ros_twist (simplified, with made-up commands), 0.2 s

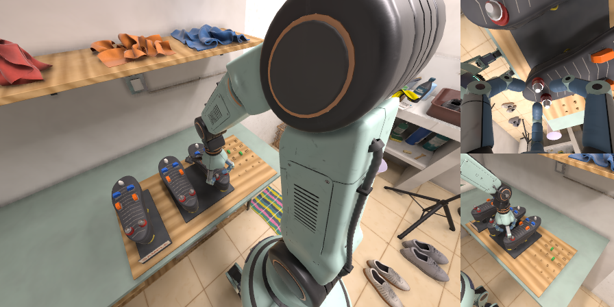R 355 -7 181, 0 0 -100, 57 -82 0, 42, tips 0 -29 133, 25 15 132, -25 15 132. Base. Camera 35 163 714, 53 -40 -75, -60 -80 0

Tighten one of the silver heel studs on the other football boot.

twist: {linear: {x: 0.001, y: 0.000, z: -0.013}, angular: {x: 0.00, y: 0.00, z: 0.00}}
gripper: {position: 0.040}
thumb: {thumb_x: 0.000, thumb_y: 0.018, thumb_z: 0.003}
index: {index_x: -0.013, index_y: -0.007, index_z: -0.001}
middle: {middle_x: 0.011, middle_y: -0.011, middle_z: 0.000}
cmd_vel: {linear: {x: 0.000, y: 0.000}, angular: {z: 0.00}}
